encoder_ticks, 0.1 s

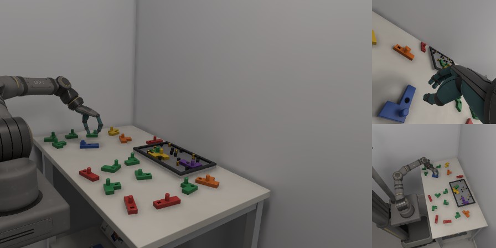R joints -97 71 -79 75 29 69 74, 431 346 80, 7 -5 -100, 77 -64 9, 23, tips 13 21 105, 20 57 106, 5 56 106. Torso joints 523. Base. Camera -62 -772 435, 65 72 -25, 75 -65 7
940,2859,1144,2902,2381,2836,2891,23,13,21,105,20,57,106,5,56,106,523,0,0,2048

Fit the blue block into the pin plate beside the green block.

952,2905,1166,2798,2390,2926,2995,23,13,22,105,20,56,106,5,57,106,523,0,0,2048
